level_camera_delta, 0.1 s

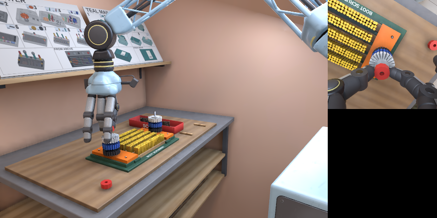R -181 237 759, 1 100 0, -13 0 -99, 23, tips 0 -25 175, 30 99 175, 0 21 177, -30 94 177. Camera 376, -1 24 97, 100 2 0

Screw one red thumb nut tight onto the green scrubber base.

R500503500500500500485t500508497i500500500m500487495r500500500
